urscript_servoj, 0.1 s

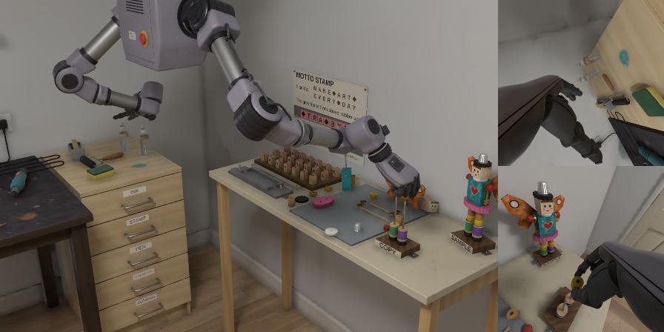R joints -21 53 93 14 -52 105, 395 -628 977, 31 14 -94, 24 -97 -7, 9, tips 15 29 124, 22 62 126, 5 45 65, -12 42 57, -28 40 52. L joints -55 15 122 -48 -92 32, 23 484 1012, -69 59 -42, -71 -66 24, 96, tips 15 12 123, 26 -105 124, 5 -106 125, -16 -106 122, -40 -102 103. Torso joints 788. Base. Camera -752 -1592 1643, 51 78 -37, 83 -56 -3
servoj([-0.3658, 0.9220, 1.6222, 0.2453, -0.9103, 1.8257]) # right
rq_move(231) # right
set_thumb([0.015, 0.029, 0.124]) # right
set_index([0.022, 0.062, 0.126]) # right
set_middle([0.005, 0.045, 0.065]) # right
set_ring([-0.012, 0.042, 0.057]) # right
set_little([-0.028, 0.040, 0.052]) # right
servoj([-0.9615, 0.2653, 2.1349, -0.8319, -1.6087, 0.5664]) # left
rq_move(0) # left
set_thumb([0.015, 0.012, 0.123]) # left
set_index([0.026, -0.105, 0.124]) # left
set_middle([0.005, -0.106, 0.125]) # left
set_ring([-0.016, -0.106, 0.122]) # left
set_little([-0.040, -0.102, 0.103]) # left
set_torso([0.788])
set_base([0.000, 0.000, 0.0000])

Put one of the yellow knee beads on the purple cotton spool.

servoj([-0.3606, 0.9155, 1.6136, 0.2433, -0.9059, 1.8190]) # right
rq_move(255) # right
set_thumb([0.016, 0.035, 0.123]) # right
set_index([0.021, 0.056, 0.124]) # right
set_middle([0.005, 0.044, 0.066]) # right
set_ring([-0.012, 0.042, 0.058]) # right
set_little([-0.028, 0.039, 0.053]) # right
servoj([-0.9617, 0.2661, 2.1353, -0.8311, -1.6093, 0.5661]) # left
set_base([0.000, 0.000, 0.0002])
